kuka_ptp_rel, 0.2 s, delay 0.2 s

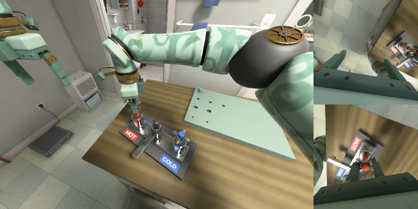R joints 120 -11 -99 69 -101 104 -59, 467 118 152, 1 -1 -100, 97 25 1, 34. L joints 150 64 -115 103 164 -134 87, 436 369 272, 0 0 -100, 0 -100 0, 110. Torso joints 261. Base. Camera 181 7 441, 73 6 -69, 8 -100 0

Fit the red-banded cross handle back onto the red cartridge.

R: PTP_REL {A1 -0.44, A2 0.04, A3 -0.18, A4 0.29, A5 -0.17, A6 -0.45, A7 0.41}
R: GRIP(24.1)
